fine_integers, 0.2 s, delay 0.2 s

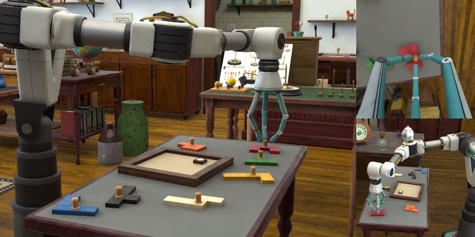R 703 23 837, 0 0 -100, 86 52 0, 24, tips 0 -18 199, 16 9 200, -16 9 200. Base. Camera 530 -1402 1166, -6 98 -19, 100 7 0
70258,2286,83675,15446,27351,-22,2363,0,-1835,19945,1564,906,19976,-1563,934,19975,0,0,0

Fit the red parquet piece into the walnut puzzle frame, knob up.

70241,2276,82668,15443,27350,-7,2406,0,-1830,19963,1591,931,19985,-1590,960,19985,3,-3,1
